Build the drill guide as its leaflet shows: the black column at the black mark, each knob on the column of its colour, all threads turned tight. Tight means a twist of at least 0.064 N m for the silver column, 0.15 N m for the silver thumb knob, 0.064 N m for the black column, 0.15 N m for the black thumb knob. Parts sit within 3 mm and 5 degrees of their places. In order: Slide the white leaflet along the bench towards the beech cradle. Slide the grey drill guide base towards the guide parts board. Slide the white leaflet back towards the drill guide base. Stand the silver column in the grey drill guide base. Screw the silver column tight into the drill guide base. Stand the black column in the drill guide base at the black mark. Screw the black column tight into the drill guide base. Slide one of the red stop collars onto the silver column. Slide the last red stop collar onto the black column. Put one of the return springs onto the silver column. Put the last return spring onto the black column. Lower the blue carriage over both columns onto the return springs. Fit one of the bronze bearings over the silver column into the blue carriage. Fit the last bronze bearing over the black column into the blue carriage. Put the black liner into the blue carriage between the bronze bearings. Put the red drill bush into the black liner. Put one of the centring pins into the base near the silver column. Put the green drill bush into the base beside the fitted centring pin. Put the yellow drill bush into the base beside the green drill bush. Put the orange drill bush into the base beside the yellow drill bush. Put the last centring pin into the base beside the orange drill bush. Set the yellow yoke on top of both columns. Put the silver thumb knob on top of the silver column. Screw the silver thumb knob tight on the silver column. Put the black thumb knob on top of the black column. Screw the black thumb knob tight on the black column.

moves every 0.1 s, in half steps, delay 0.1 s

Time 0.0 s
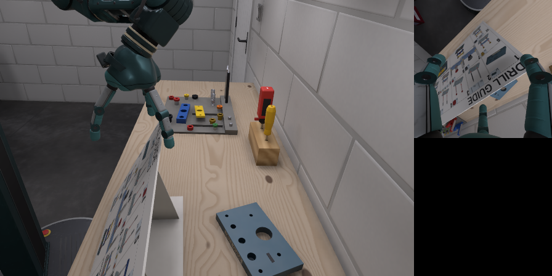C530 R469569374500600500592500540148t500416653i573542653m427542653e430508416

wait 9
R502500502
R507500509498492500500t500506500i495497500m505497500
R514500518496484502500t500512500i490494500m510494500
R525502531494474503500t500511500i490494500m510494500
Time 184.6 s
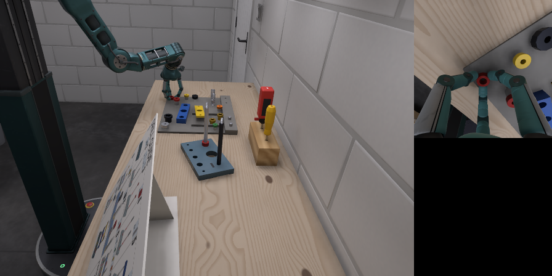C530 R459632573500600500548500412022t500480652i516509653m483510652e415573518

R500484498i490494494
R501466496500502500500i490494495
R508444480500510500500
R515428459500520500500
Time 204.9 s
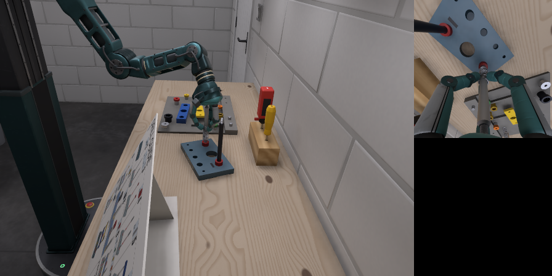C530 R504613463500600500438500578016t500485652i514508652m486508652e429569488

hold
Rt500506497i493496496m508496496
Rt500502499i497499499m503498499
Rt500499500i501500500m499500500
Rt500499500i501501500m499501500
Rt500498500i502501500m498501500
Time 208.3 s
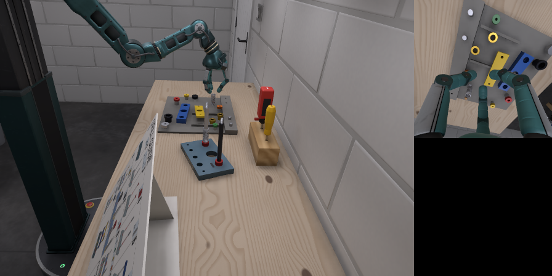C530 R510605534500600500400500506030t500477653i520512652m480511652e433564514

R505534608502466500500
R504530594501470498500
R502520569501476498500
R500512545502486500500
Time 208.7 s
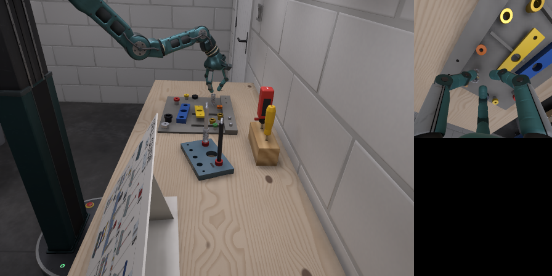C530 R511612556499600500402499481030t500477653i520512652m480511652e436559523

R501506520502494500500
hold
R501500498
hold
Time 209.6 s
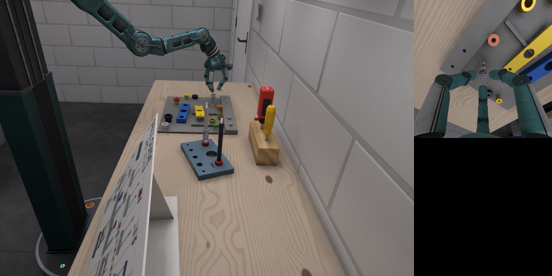C530 R511614560500600501403500477030t500477653i520512652m480511652e436558524

R500532500
R500534500
R500528498
R500518498500500498500
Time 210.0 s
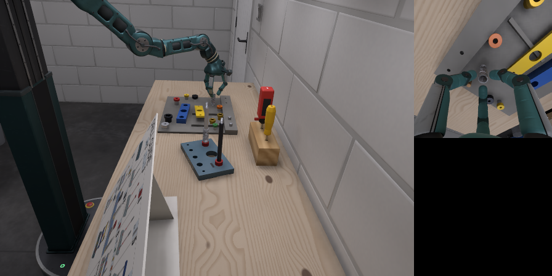C530 R511621560500600500403500477030t500477653i520512652m480511652e436558524

hold
R500502500
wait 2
Rt500503500i498499500m502499500
Rt500505500i496498500m504498500
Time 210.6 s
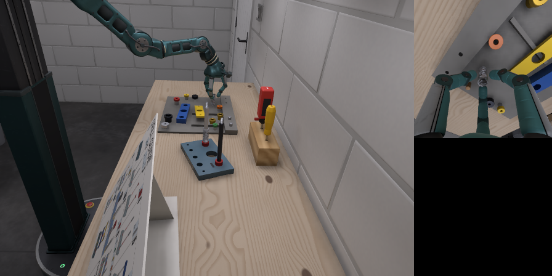C530 R511622560500600500403500477029t500477653i520512652m480511652e436558524

Rt500505500
Rt500505500i496498500m504498500
Rt500505500i496498500m504498500
Rt500505500i496498500m504498500
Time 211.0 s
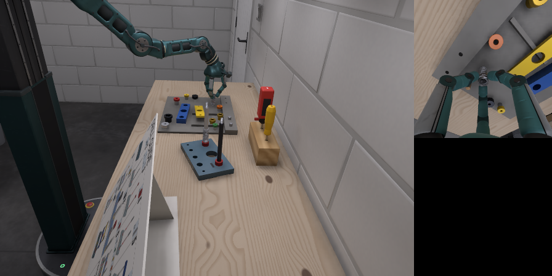C530 R511622560500600500403500477019t500483653i516509652m484509653e436558524

Rt500500499i498499500m500500499
Rt500504498i496498498m505497497
Rt500507496i492495495m509495495
Rt500509496i491495495m510494495
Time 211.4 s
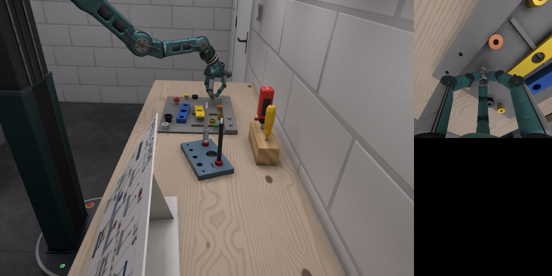C530 R511622560500600500403500477017t500484652i514508652m485509652e436558524

R500498500t500507497i493496496m508495496
R500486500
R500474500
R500464498
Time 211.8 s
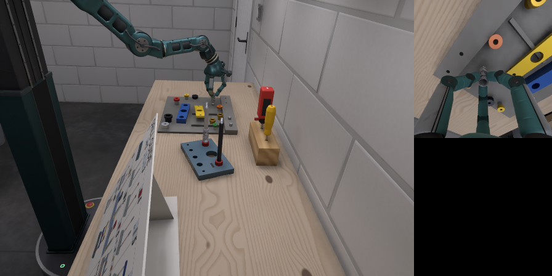C530 R511619560500600500403500477016t500485652i514508652m485509652e436559524

R500458490500502500500
R502458467500512500500
R502464440500522502500
R503464411500532502500
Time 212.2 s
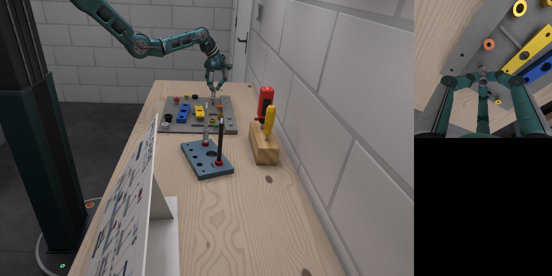C530 R511612555501600501401501483016t500485652i514508652m485509652e435560522

R505462390500540502500t500507497i492495496m509494496
R505458382500544500500t500508496i491495495m510494495
R504458380500544500500t500509496i490494495m511493495
R505458382499544502500
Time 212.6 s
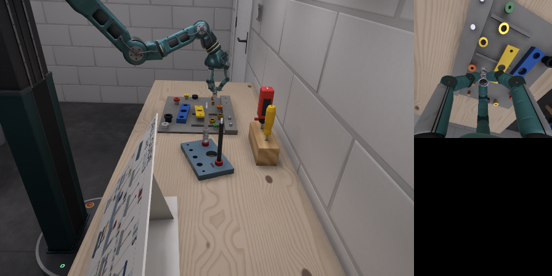C530 R512602528501600502401501517016t500485652i514508652m485508652e434564511

R505458382499544502500
R506456379500544502500
R506458379500544502500
R505458382500544502500
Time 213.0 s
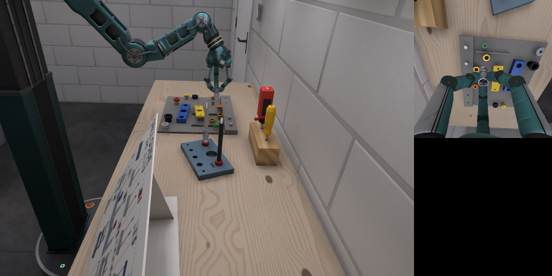C530 R513593502500600502412499548016t500485652i514508652m485508652e438563502

R505456382498544500500
R505456382498542500500t500506498i493496497m507495496
R505458382498542500500t500507497i492496496m509495495
R502458380498542500500t500506497i493496497m507495496
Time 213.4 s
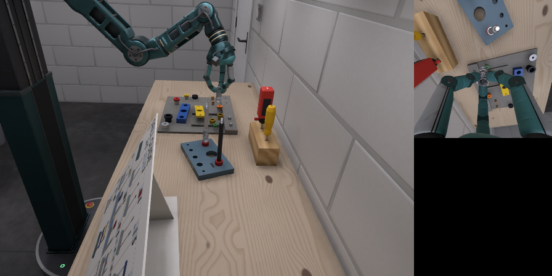C530 R514584477501600502432499574016t500485653i514508652m485508652e444557492

R502458380499542502500
R502458380499542502500
R503458382498540500500
R501462393498536500500
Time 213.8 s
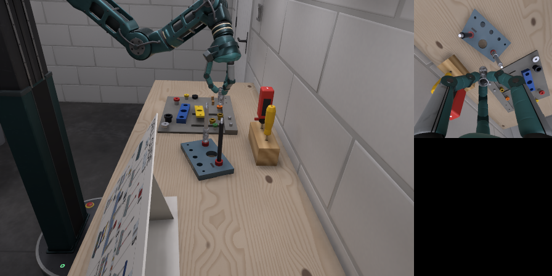C530 R515575451500600502458498591016t500485652i514508652m485509652e451548479

R500466405496532501500
R500476430496524501500t500507497i491495495m509494495
R502484454498516500500t500508497m510494495
R501492479i490494495m510494495
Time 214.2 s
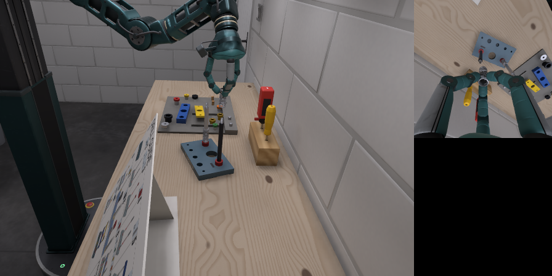C530 R515570435500600501475499597016t500485652i514508652m485508652e454540472

R501496494t500507497i492496496m508495496
R500498500498500499500t500506497i493496497m507495496
hold
hold
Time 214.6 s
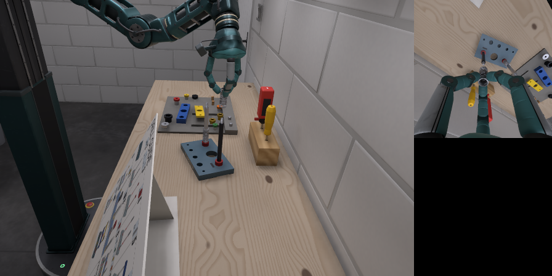C530 R515569434500600500477500597016t500485652i514508652m485509652e454539471

hold
hold
R500512500
R498524500
R499532502
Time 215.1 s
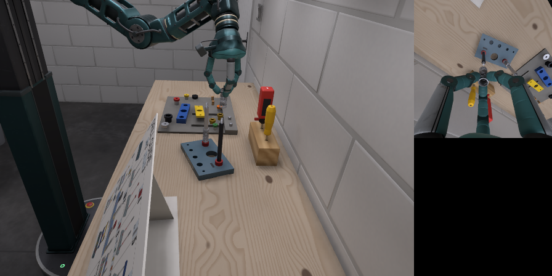C530 R515570434500600500477500597016t500485652i514508652m485509652e454540471

R500534502
R500534500
R500534500
R500534500
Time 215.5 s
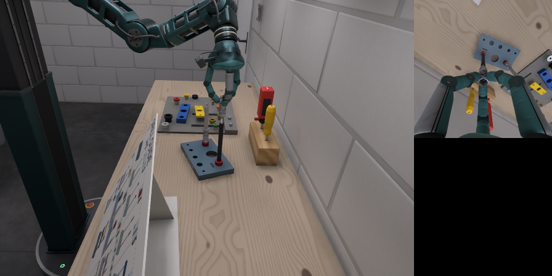C530 R515577434500600500477500597016t500485652i514508652m485509652e452542472

R500536500
R500544500
R500554500
R500558500
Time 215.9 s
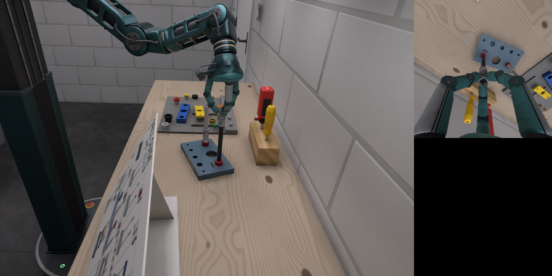C530 R515585434500600500477500597016t500485652i514508652m485509652e451545472

R500560500
R500560500
R500560500500500500500
R500560500
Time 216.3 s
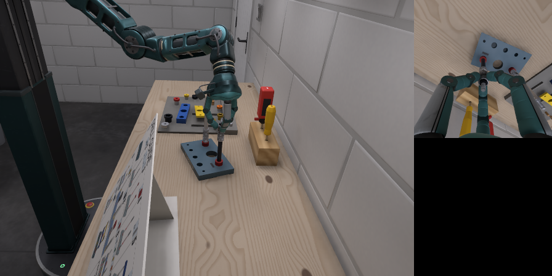C530 R515598434500600500477500597016t500485652i514508652m485509652e449547473

R500558500t500507497i491495495m509494496
R500548500t500508496i490494494m510494495
R500536500m510493495
R500520500i490494495m510493495
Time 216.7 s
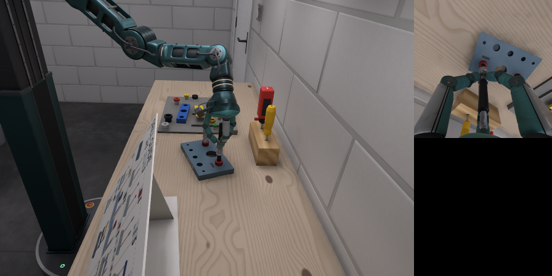C530 R515612434500600500477500597016t500485652i514508652m485509652e449547473

Rt500506498i494496497m507495497
Rm507495497
hold
Rt500505498i495497498m506496497
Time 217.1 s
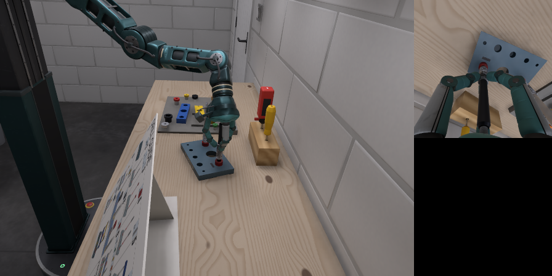C530 R515613434500600500477500597016t500485653i514508652m485509653e449547473

Rt500501499i498499499m502499499
Rt500499500i501500500m499500500
Rt500499500m499501500
Rt500498500i501501500m498501500
Rt500498500i502501500m498501500
Rt500494500i505503500m495503500
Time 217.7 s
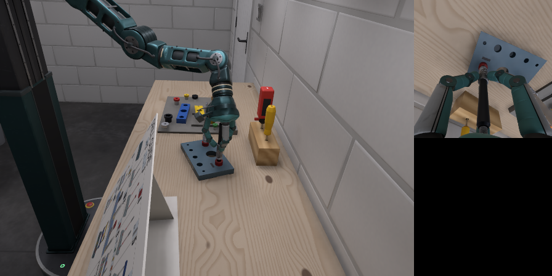C530 R515613434500600500477500597021t500482653i516509652m483510653e449547473

Rt500489500i510506500m491505500
Rt500484499i514508500m487507499
Rt500482500i516509501m485509500
Rt500483500i516509500m485509500
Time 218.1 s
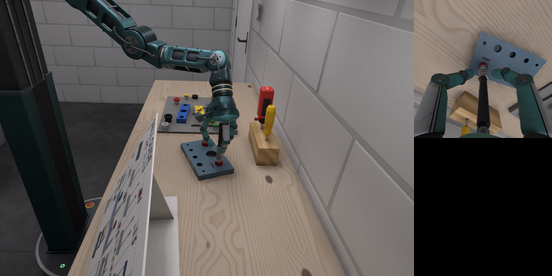C530 R515613434500600500477500597051t500466652i529517652m471517652e449547473

Ri510506500m490506500
hold
hold
R500498500
R500484500
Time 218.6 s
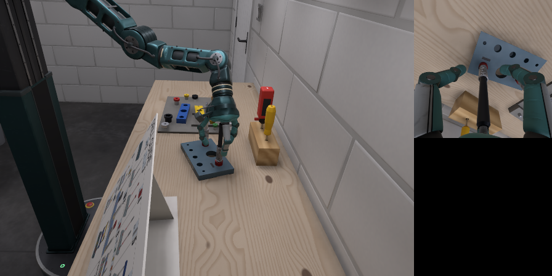C530 R515613434500600500477500597073t500455653i539522652m461522652e449547473

R500464500
R500434500
R498410500
R498398500
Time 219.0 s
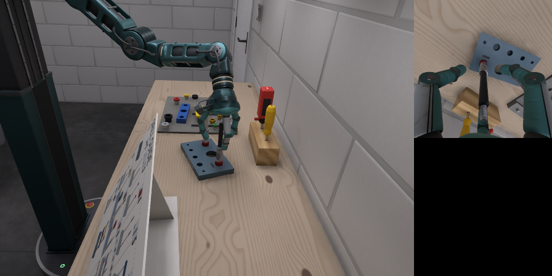C530 R515605434500600500477500597074t500455653i539523652m461522652e449548473

R499400502
R500422510500498502500
R499450523497494503500
R496474552491488504500
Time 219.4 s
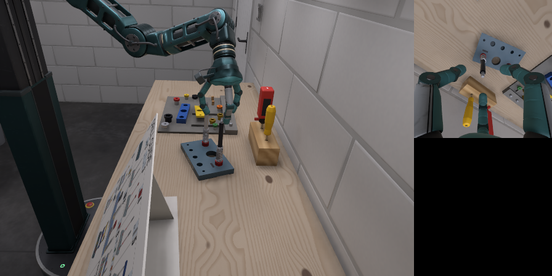C530 R515584435500600499476501597074t500455653i539523652m461522652e451546474

R493492582487484505500
R489502608485480506500
R484506621483478506500
R475518621487480505500
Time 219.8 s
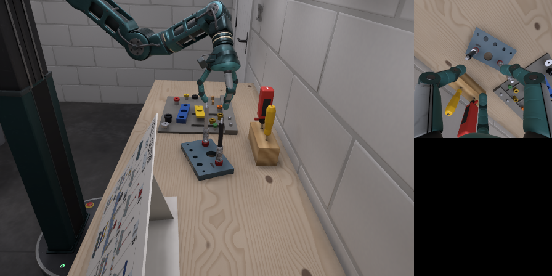C530 R513582450498600490465508593074t500455653i539523652m461522652e449552483

R468532617495486503500
R460546608502492501500
R454554601506496501500
R452560600508500500500
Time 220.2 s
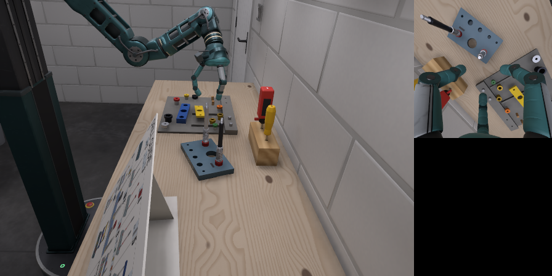C530 R505590478498599485455512588074t500455653i539523652m461523652e437563500

R452560600510500500500
R454560599510500500500
R452560600510500500500
R452560600510500500500
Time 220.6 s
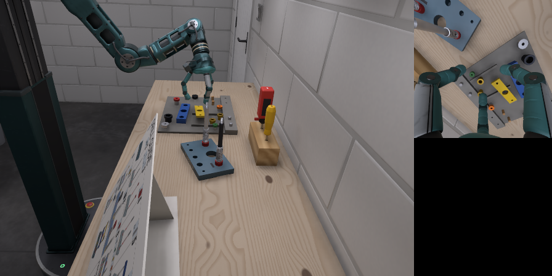C530 R496601497498600490455508589074t500455653i539523652m461523652e429569505

R453558595510500500500
R456554591508500498500
R461548579508500498500
R471536560506500501500
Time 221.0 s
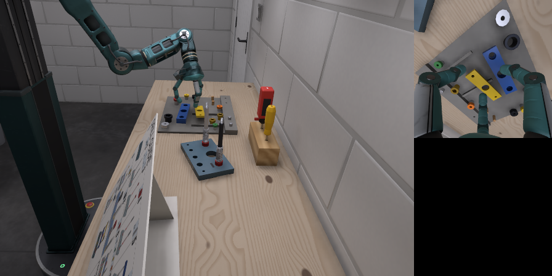C530 R486614519500600496455503589074t500455653i539523652m461523652e420573511

R483522539506500501500
R492512518
hold
hold
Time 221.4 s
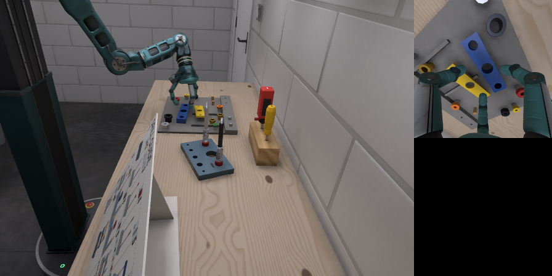C530 R481619528500600500455500589074t500455653i539523652m461523652e416574513

hold
hold
hold
hold
R498512500
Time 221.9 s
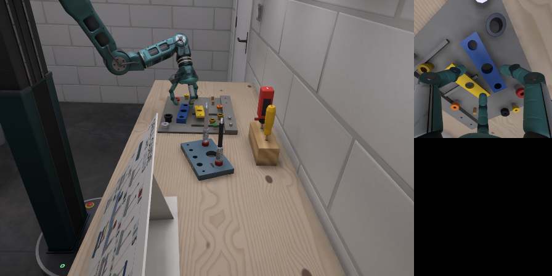C530 R481619528500600500455500589074t500455653i539523652m461523652e416574513

R498528499
R498542499
R498546499
R498538499
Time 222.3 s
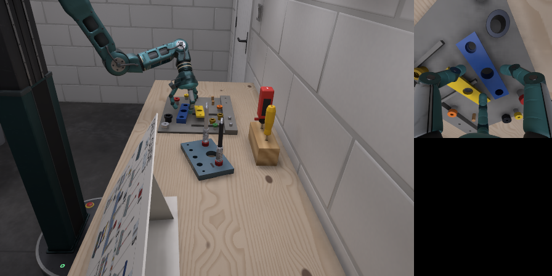C530 R481627528500600500455500589074t500455653i539523652m461523652e415574512

R500524500
R500512500
hold
hold
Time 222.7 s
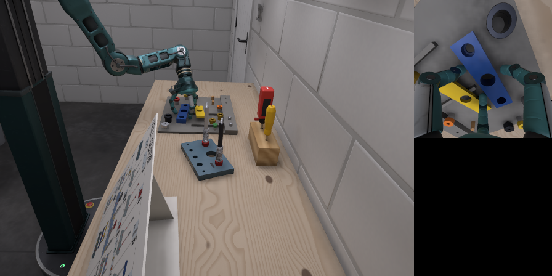C530 R481631528500600500455500589074t500455653i539523652m461523652e415575512

hold
Rt500505500i496498500m504498500
hold
Rt500506500i496497500m504498500
Rt500506500i496497500m504498500
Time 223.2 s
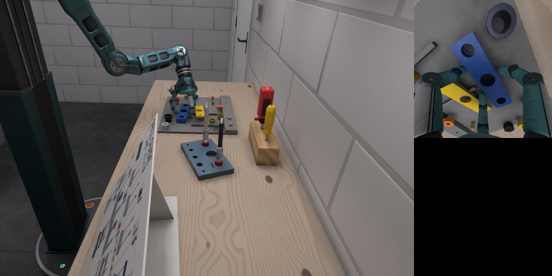C530 R481631528500600500455500589067t500459653i536521653m464521652e415575512

Rt500506500i496497500m504498500
Rt500506500i496497500m504497500
Rt500506500i496497500m504497500
Rt500506500i499500500m504498500
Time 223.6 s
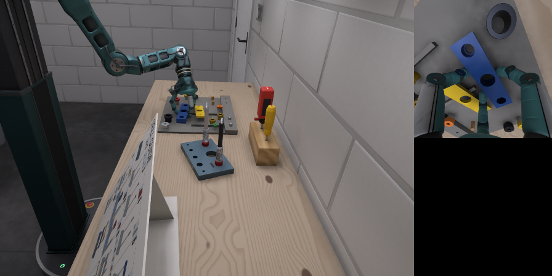C530 R481631528500600500455500589055t500466653i532519653m469518652e415575512

Rt500506500m504498500
Rt500507499m504497500
Rt500501499m504497500
Rt500500499m505497500
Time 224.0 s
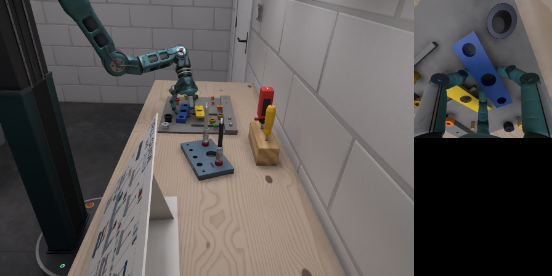C530 R481631528500600500455500589051t500469653i534519653m473516653e415575512

Rm505497500
Ri499499500m505497500
Rm506497500
Rm507496499
Rm507496499
Rm508496498
Ri498499499m504498498
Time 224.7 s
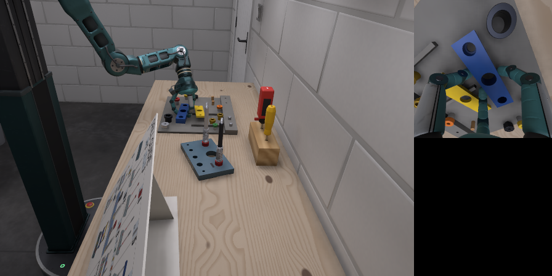C530 R481631528500600500455500589049t500469652i534520653m476514654e415575512

Rt500506498i491495497m509495495
Rt500511497i484491495m515491493
Rt500513495i480489493m519489490
R502490500t500510496m517490491
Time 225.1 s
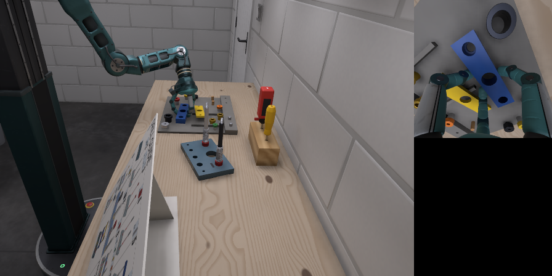C530 R481631528500600500455500589044t500473651i534520653m479512652e415575512

R501474498500498498500m516491492
R511456487500496498500t500505498
R525444467500494498500
R545438446499490496500
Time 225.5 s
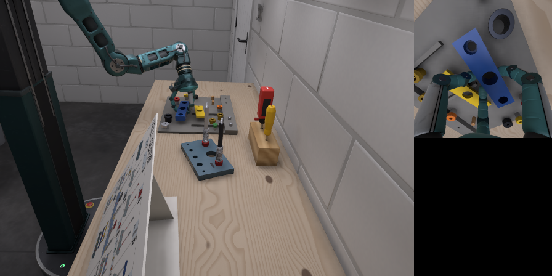C530 R483625526501600500453500588039t500478650i535520653m482510651e416574511

R559438426501486496500m514492493
R568440416501484496500
R570442414501484494500
R568442416499484494500
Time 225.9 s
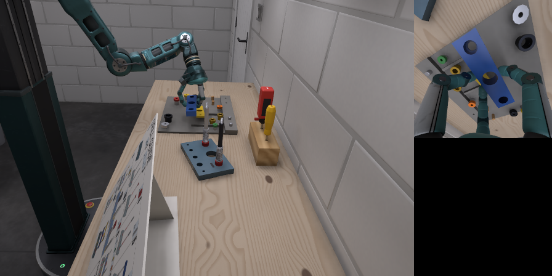C530 R496612510504600501444501583039t500478649i535520653m482510651e424572506

R566442414499484494500
R566442414501484494500m514493493
R564442413501484494500m514493493
R560442408499486494500m514493493
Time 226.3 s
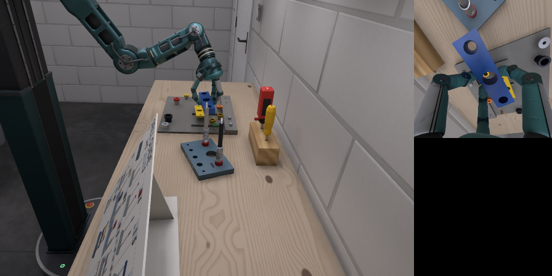C530 R510600491507600502434504575039t500478649i535520653m482510651e434566498

R551444402498486499500m514493493
R539448394499486502500m514493493
R527452389499486504500m515493493
R515458392497488507500m515493493
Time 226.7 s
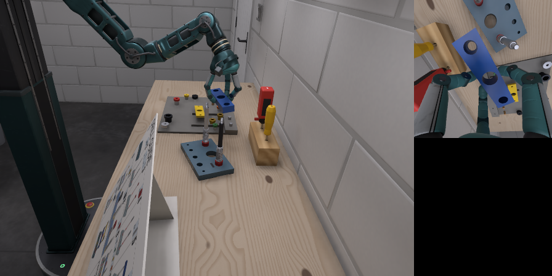C530 R521589469507600502426504568039t500478649i535520653m482510651e444556486

R505464400497490507500m515493493
R497472418497494507500m515493493
R495482444497496507500m515494493
R495488468m515494493
